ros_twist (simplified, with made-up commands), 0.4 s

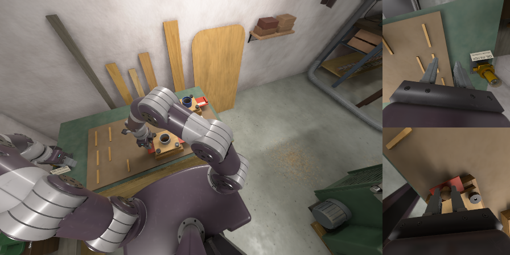R 393 87 937, 0 0 -100, 95 -31 0, 26. L 406 466 994, 0 -1 -100, 37 93 0, 40. Base. Camera 7 -23 1620, 50 -20 -84, -37 -93 0

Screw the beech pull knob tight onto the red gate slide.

right_twist: {linear: {x: 0.002, y: -0.001, z: 0.001}, angular: {x: 0.01, y: 0.00, z: -0.60}}
right_gripper: {position: 0.000}
left_twist: {linear: {x: 0.000, y: 0.000, z: 0.000}, angular: {x: 0.00, y: 0.00, z: 0.00}}
left_gripper: {position: 0.040}
cmd_vel: {linear: {x: 0.000, y: 0.000}, angular: {z: 0.000}}
